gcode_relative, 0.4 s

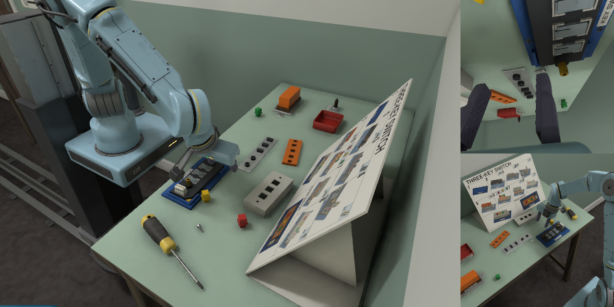R 515 -56 68, -4 43 -90, -100 -8 1, 51. Camera 856 -500 513, -44 67 -61, 84 54 -2

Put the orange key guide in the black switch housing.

G91 G1 X40.9 Y80.7 Z-1.0 A-10.0 B-1.3 C3.5 S50.7
